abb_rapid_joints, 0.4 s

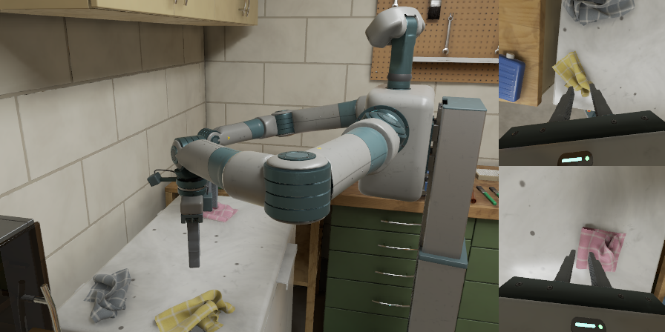R joints 77 11 -86 75 -103 88 63, 667 -2 54, -1 0 -100, 0 -100 0, 32. L joints 117 85 -120 121 -90 86 65, 433 501 161, 0 0 -100, 50 -87 0, 39. Torso joints 764. Base. Camera -35 1243 665, 38 -87 -30, -91 -40 1
T_ROB_R: MoveAbsJ [76.6,11.1,-85.7,74.7,-102.9,88.2,63.3], vmax, fine, tool0;
T_ROB_R: g_MoveTo 32.2;
T_ROB_L: MoveAbsJ [116.8,85.3,-119.8,120.8,-89.9,86.2,64.6], vmax, fine, tool0;
T_ROB_L: g_MoveTo 39.3;
Set_torso [764.2];
Set_base [0.0,0.0,0.0];

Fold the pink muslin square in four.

T_ROB_R: MoveAbsJ [74.9,10.7,-86.5,73.5,-104.3,86.3,62.7], vmax, fine, tool0;
Set_base [0.1,-0.1,0.0];
